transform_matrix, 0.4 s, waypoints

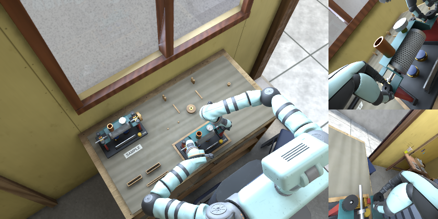R 383 -129 152, 0 0 -100, -73 -69 0, 8, tips 12 24 104, 14 52 105, 5 37 59. L 387 88 151, 0 0 -100, -96 29 0, 8, tips 13 -24 105, 13 -53 105, 5 -37 59. Base. Camera 50 435 1609, 37 -22 -90, -56 -83 -3
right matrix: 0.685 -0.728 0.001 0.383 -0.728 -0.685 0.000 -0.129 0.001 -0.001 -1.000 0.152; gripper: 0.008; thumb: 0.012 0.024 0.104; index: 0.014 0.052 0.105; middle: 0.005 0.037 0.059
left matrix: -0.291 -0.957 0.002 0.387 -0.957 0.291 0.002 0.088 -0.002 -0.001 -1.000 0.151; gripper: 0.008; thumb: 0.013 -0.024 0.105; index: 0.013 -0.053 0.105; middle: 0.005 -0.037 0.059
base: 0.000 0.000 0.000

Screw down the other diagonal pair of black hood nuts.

right matrix: -0.059 -0.998 0.001 0.383 -0.998 0.059 0.003 -0.128 -0.003 -0.001 -1.000 0.152; gripper: 0.000; thumb: 0.014 0.035 0.101; index: 0.015 0.041 0.101; middle: 0.005 0.037 0.056
left matrix: -0.901 -0.435 -0.012 0.385 -0.435 0.901 0.007 0.088 0.007 0.012 -1.000 0.150; gripper: 0.000; thumb: 0.014 -0.038 0.101; index: 0.014 -0.041 0.102; middle: 0.005 -0.037 0.056
